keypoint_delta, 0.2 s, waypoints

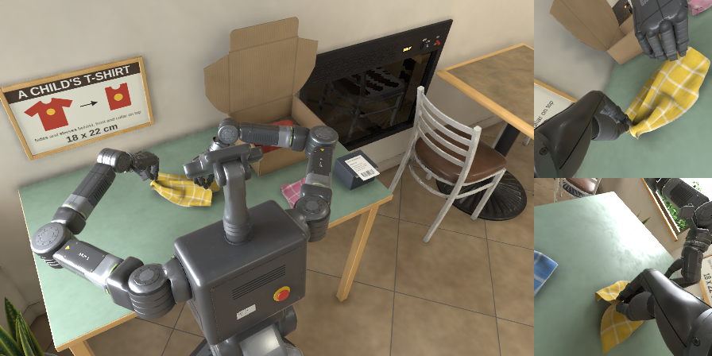R -162 1084 1033, 1 100 8, -85 5 -53, 0, tips 13 40 125, 20 52 126, 3 50 126, -13 47 122, -27 49 109. L -353 1085 1065, 3 99 16, -53 15 -84, 0, tips 14 -45 124, 22 -50 126, 4 -46 125, -13 -47 121, -28 -49 109. Base. Camera 1157, 3 71 70, 100 -4 0

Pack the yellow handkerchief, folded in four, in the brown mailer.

R497513480500500504500500504t504520493i499488495m501495498r500501500l500500500 L495513480502500505502499505t503486494i498510496m500503498r500500500l500499500 B500500500
